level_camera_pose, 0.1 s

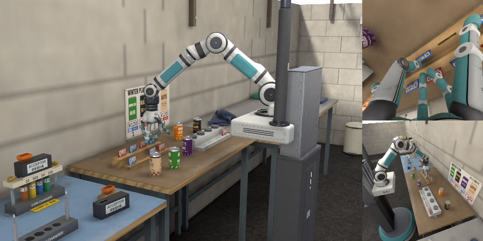R -148 553 2081, 0 100 0, -88 0 48, 18, tips 0 -17 147, 108 -35 133, 10 14 147, -10 14 147, -109 -35 133. Base. Camera 656, 0 21 98, 100 0 0
R463638770500600500412500548018t500500500i500500500m500500500r500500500l500500500 B500500500

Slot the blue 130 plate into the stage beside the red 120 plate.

R463639770500600500412500548018i504499496r499500500l496499496
